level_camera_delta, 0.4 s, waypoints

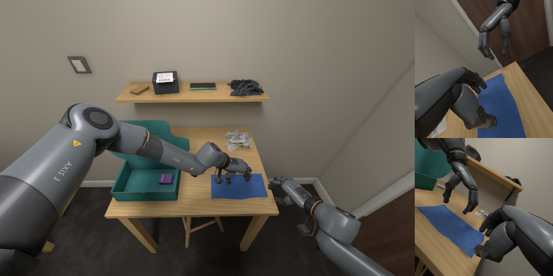R 273 585 318, -25 89 38, -25 -44 86, 29, tips 16 24 124, 26 70 124, 6 70 124, -15 70 121. L 133 592 384, 10 99 2, -96 10 -25, 62, tips 17 -7 123, 27 -86 125, 6 -86 125, -16 -86 121. Base. Head 0 42. Camera 1461, 0 67 74, 100 0 0

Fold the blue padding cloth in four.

R500500500t500500500i500500500m500500500r500500500 L515524511501521507501t500500500m500500500r500500500 B500500500 E499500
